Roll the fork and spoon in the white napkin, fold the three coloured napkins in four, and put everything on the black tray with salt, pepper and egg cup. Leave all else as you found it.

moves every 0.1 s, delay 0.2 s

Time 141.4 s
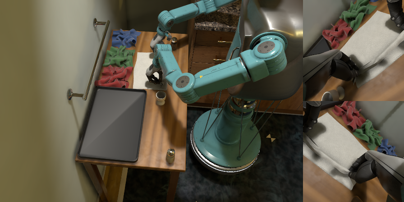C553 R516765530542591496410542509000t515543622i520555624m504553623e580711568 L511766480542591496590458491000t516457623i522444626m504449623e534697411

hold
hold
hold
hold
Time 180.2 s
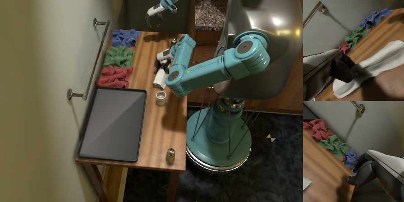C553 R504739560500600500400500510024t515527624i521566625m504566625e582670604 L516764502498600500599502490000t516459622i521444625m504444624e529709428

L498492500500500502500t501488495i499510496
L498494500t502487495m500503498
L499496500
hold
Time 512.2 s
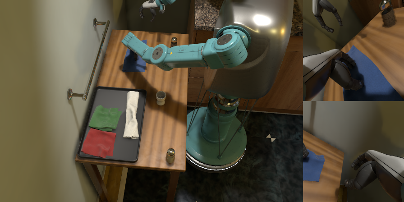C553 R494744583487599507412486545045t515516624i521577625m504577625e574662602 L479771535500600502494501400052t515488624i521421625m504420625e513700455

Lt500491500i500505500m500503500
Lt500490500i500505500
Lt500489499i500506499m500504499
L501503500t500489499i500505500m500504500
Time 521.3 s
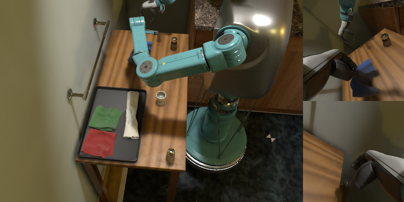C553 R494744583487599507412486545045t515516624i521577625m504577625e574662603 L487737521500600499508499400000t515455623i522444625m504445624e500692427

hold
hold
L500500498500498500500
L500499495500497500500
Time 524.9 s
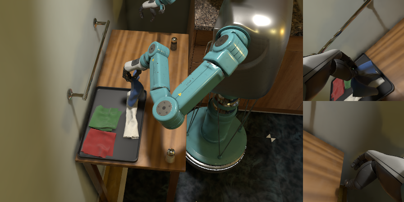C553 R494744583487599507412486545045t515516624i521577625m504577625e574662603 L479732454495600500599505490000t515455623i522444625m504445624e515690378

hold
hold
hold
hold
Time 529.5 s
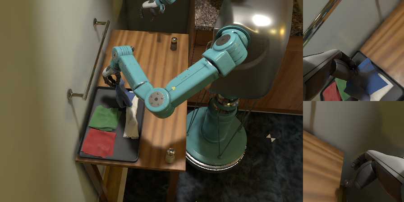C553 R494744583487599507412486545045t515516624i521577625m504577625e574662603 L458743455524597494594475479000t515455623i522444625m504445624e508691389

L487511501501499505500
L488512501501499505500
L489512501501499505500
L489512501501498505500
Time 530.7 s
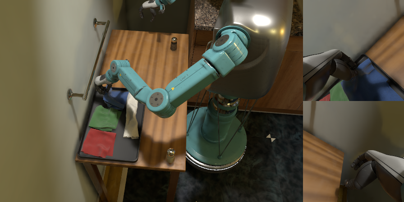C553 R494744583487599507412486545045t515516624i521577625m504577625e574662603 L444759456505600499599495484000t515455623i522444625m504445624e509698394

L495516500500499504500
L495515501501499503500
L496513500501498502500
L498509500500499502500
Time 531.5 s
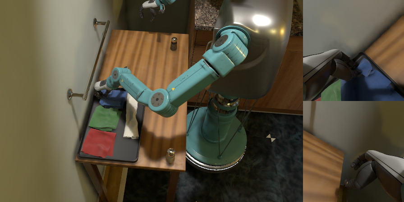C553 R494744583487599507412486545045t515516624i521577625m504577625e574662603 L440769457497600500599503487000t515455623i522444625m504445624e511704398

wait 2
L501498500
L501496500
L502492499
L503488500
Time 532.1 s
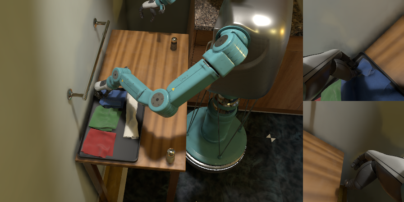C553 R494745583487599506412486545045t515516624i521577625m504577625e574662603 L440769457497600500599503487000t515455623i522444625m504445624e512704398

L504484500500501500500
L505482500
L506482500500501500500
L507483500
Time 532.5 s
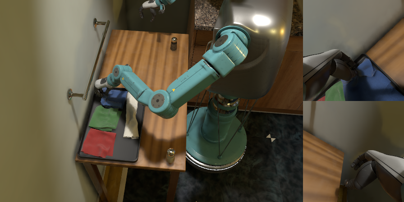C553 R494745583487599506412486545045t515516624i521577625m504577625e574662603 L442763457497600500599503486000t515455623i522444625m504445624e511702396

L508483499500501499500e498490491
L509483499500502499500
L509484499500502499500
L510484500500502499500
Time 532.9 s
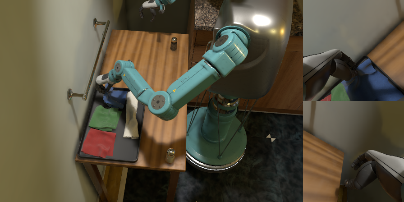C553 R494744583487599506412486545045t515516624i521577625m504577625e574662603 L445756456497600500599503485000t515455623i522444625m504445624e511699392

L511485499
L512486499500501499500
L513487499500501498500
L513487499
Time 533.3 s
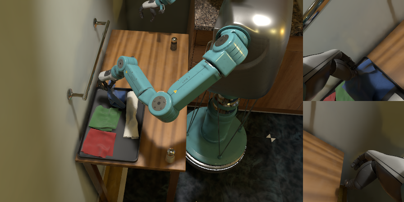C553 R494745583487599506412486545045t515516624i521577625m504577625e574662603 L449750456498600500598502483000t515455623i522444625m504445624e512696388

L512489499499501499500
L511491499
L508494500500501499500
L505496500
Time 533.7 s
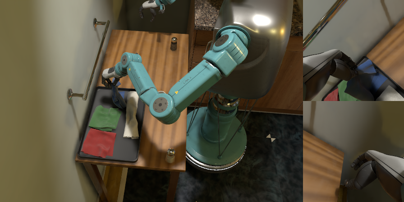C553 R494744583487599506412486545045t515516624i521577625m504577625e574662603 L455745456499600500598501481000t515455623i522444625m504445624e512694385

L502498499
hold
hold
hold
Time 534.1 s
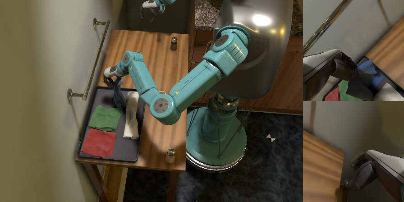C553 R494744583487599506412486545045t515516624i521577625m504577625e574662603 L456743455500600500598500481000t515455623i522444625m504445624e513694384

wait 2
L501498501500501500500
L502497501500503500500
L502495500500505500500
L503495499500507500500
L504496500500508500500
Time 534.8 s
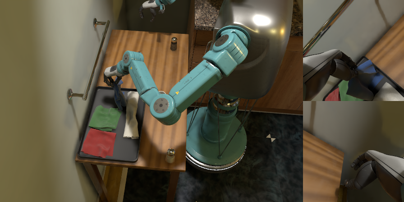C553 R494744583487599506412486545045t515516624i521577625m504577625e574662603 L457742456500600500597500478000t515455623i522444625m504445624e513693384

L504498499500508500500
L505500500500508500500
L505501499500508500500
L505501499500508500500
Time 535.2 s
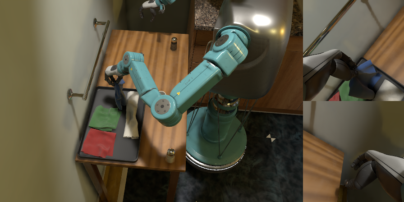C553 R494744583487599506412486545045t515516624i521577625m504577625e574662603 L458741455500600500594500467000t515455623i522444625m504445624e513691381

L504500500501507500500
L503500500500506500500
L503500500500505500500
hold
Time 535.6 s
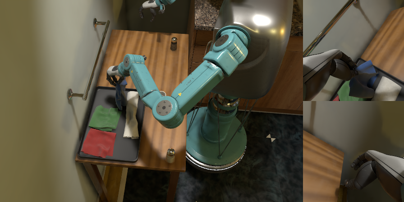C553 R494744583487599506412486545045t515516624i521577625m504577625e574662603 L460741455500600500590500457000t515455623i522444625m504445624e515690379

hold
hold
hold
L500502500499500499500
L499503500499500497500
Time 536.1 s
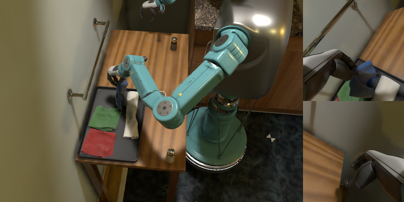C553 R494744583487599506412486545045t515516624i521577625m504577625e574662603 L461741455500600500589500454000t515455623i522444625m504445624e515689378

L498505501498499496500
L497507502498498495500
L495508502498497496500
L493507502499497497500
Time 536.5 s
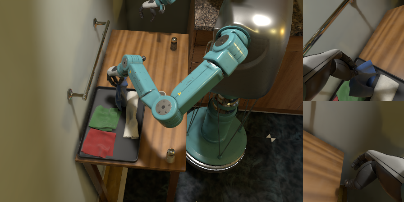C553 R494744583487599507412486545045t515516624i521577625m504577625e574662603 L461743455504600498589496455000t515455623i522444625m504445624e514690379

L490506502499496499500
L489506503500495500500
L489505503500495501500
L489505503500495502500
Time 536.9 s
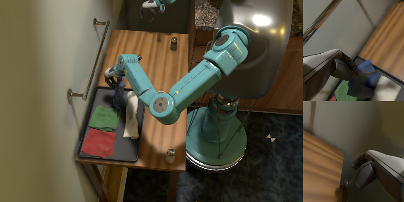C553 R494744583487599507412486545045t515516624i521577625m504577625e574662603 L458746456508600497591491460000t515455623i522444625m504445624e512692383

L489506502501495503500
L490507501501496503500e498502505
L490508500501496503500
L490507501501496504500
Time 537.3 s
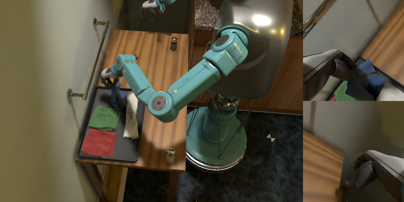C553 R494744583487599507412486545045t515516624i521577625m504577625e574662603 L453748457506600498594494466000t515455623i522444625m504445624e511694387

L490508500501496504500
L490508500501496504500
L491508500501496504500
L492507500501496504500
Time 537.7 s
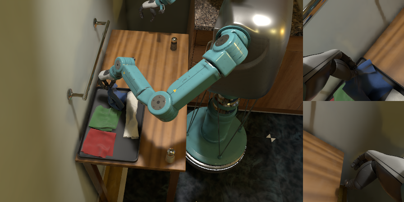C553 R494744583487599507412486545045t515516624i521577625m504577625e574662603 L448751458501600500596499471000t515455623i522444625m504445624e511695389

L494505500501497503500
L496503501501498502500
hold
L499501500
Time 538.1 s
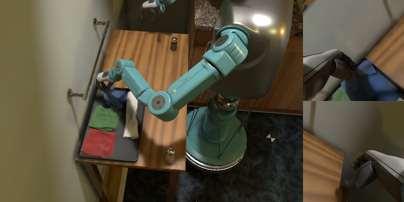C553 R494744583487599507412486545045t515516624i521577625m504577625e574662603 L445754458496600501597504476000t515455623i522444625m504445624e511698390

hold
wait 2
L499501500
L497503500500498500500
L495507500500497500500
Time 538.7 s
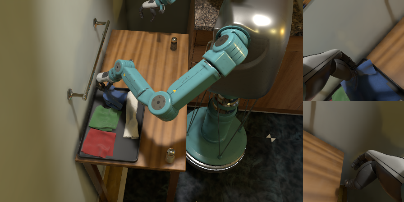C553 R494744583487599506412486545045t515516624i521577625m504577625e574662603 L445754458496600501597505477000t515455623i522444625m504445624e511698391

L494510500500495501500
L494511500500495501500
L493511500500495500500
L493512500500494500500
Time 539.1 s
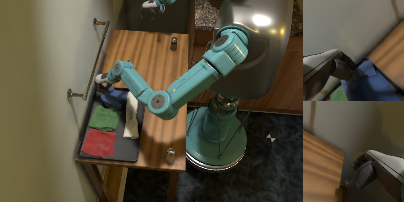C553 R494745583487599507412486545045t515516624i521577625m504577625e574662603 L443757458495600501598505482000t515455623i522444625m504445624e511699393

L493512500500494500500
L495513500500494501500
L495513500500494501500
L497513500500495500500
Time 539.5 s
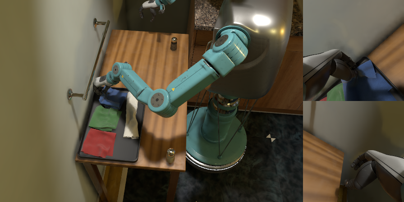C553 R494744583487599507412486545045t515516624i521577625m504577625e574662603 L440762458495600501599505490000t515455623i522444625m504445624e511702397

L497512500500495500500
L498509500
L499506499500498500500
L499503500
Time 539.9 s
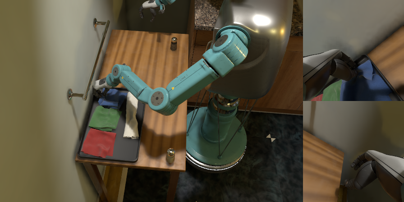C553 R494744583487599507412486545045t515516624i521577625m504577625e574662603 L438768458495600500600505497000t515455623i522444625m504445624e511705401

L500502500500499500500
L500500500
hold
hold
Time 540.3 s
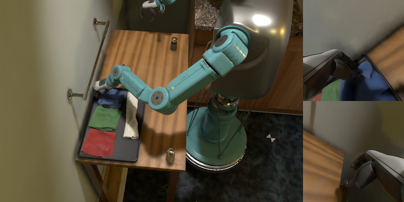C553 R494745583487599506412486545045t515516624i521577625m504577625e574662603 L438769458495600500600505499000t515455623i522444625m504445624e511705402

L499500500t503483492i498515494
L499500500500500501500t502492497i499510497m500503499
L498500500t501505501i499501500m500498501
L497500500500501502500t501510502i500498500m500496501
L497499500500501502500t501513502i500495500m501493501
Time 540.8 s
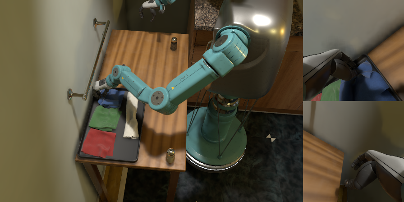C553 R494745583487599506412486545045t515516624i521577625m504577625e574662603 L438769458494600500600506499000t514456623i521444625m504445624e512706402

L497499500499501502500t501512501i500494500
L496499501500501503500t500506500
L496499501500501503500t500503500i500496500m500497500
L497498501500501504500i500497500
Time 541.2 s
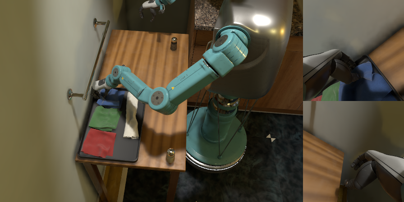C553 R494744583487599507412486545045t515516624i521577625m504577625e574662603 L436768458490600500600510497016t515469625i521439625m505438625e512706402

L498496502500501505500
L499496502500501505500
L500495501e499497496
L501494500
